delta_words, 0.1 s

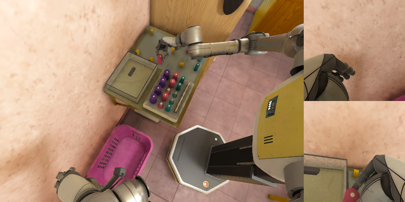R 75 774 586, -26 94 -22, -67 -1 74, 14, tips 15 30 134, 16 71 135, 7 48 68, -11 46 60. L -179 570 -39, 0 100 0, 94 0 -35, 104, tips 9 10 133, 25 -112 135, 6 -113 135, -11 -113 131. Base. Camera 950, 3 93 37, 100 -3 0

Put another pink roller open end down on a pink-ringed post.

R right 15 up 12 near 48 ccw 7 close 14t500514496i502487496m500500500r500500500 L right 0 tipaway 0 B500500500
